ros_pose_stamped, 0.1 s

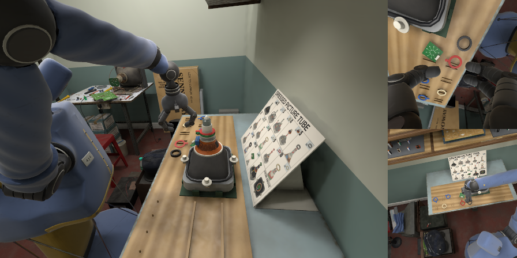R 581 -37 132, 4 15 -99, -100 4 -4, 50, tips 0 -36 160, 15 36 162, -15 36 162. Base. Camera 546 -787 522, 12 87 -48, 98 -18 -8
pose: {position: {x: 0.5808, y: -0.0367, z: 0.1324}, orientation: {x: -0.692, y: 0.718, z: 0.038, w: 0.066}}
gripper: {position: 0.0497}
thumb: {thumb_x: 0.0000, thumb_y: -0.0363, thumb_z: 0.1598}
index: {index_x: 0.0152, index_y: 0.0358, index_z: 0.1615}
middle: {middle_x: -0.0152, middle_y: 0.0360, middle_z: 0.1615}
base: {forward: 0.0000, left: 0.0000, turn_left: 0.000}

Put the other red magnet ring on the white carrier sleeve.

pose: {position: {x: 0.5770, y: -0.0134, z: 0.0881}, orientation: {x: -0.792, y: 0.603, z: 0.034, w: 0.090}}
gripper: {position: 0.0499}
thumb: {thumb_x: 0.0000, thumb_y: -0.0372, thumb_z: 0.1606}
index: {index_x: 0.0152, index_y: 0.0358, index_z: 0.1614}
middle: {middle_x: -0.0152, middle_y: 0.0360, middle_z: 0.1614}
